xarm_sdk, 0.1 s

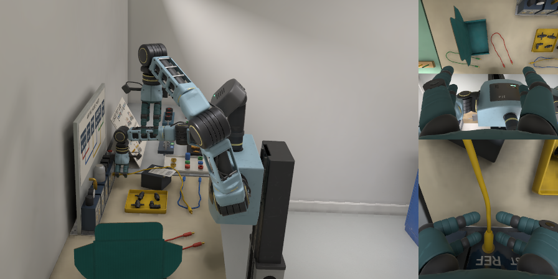R 513 -540 44, 0 0 -100, -4 100 0, 21, tips 19 -19 109, 19 18 109, -19 18 109, -19 -18 109. L 331 107 545, 0 0 -100, 0 -100 0, 112, tips 19 66 131, 19 -66 131, -19 -66 131, -19 66 131. Base. Camera 227 1510 1032, -5 -93 -35, -100 3 6
right.set_servo_cartesian([513.0, -540.2, 43.5, -179.8, 0.1, -177.5])
right.set_gripper_position(158)
right.move_thumb(18.5, -18.5, 108.9)
right.move_index(18.6, 18.4, 108.9)
right.move_middle(-18.6, 18.4, 108.7)
right.move_ring(-18.6, -18.4, 108.7)
left.set_servo_cartesian([331.3, 107.4, 544.5, 180.0, 0.1, 0.1])
left.set_gripper_position(850)
left.move_thumb(18.6, 66.1, 131.0)
left.move_index(18.6, -66.1, 131.0)
left.move_middle(-18.6, -66.1, 131.0)
left.move_ring(-18.6, 66.1, 131.0)
base.move(0.0, 0.0, 0.0)

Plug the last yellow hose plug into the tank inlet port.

right.set_servo_cartesian([512.7, -538.6, 44.3, -179.8, 0.1, -177.5])
right.set_gripper_position(157)
right.move_thumb(18.5, -19.1, 109.0)
right.move_index(18.6, 18.3, 109.0)
right.move_middle(-18.6, 18.2, 108.8)
right.move_ring(-18.6, -18.8, 108.4)
left.set_servo_cartesian([331.2, 107.4, 544.5, 180.0, 0.1, 0.1])
base.move(0.1, 0.0, 0.0)
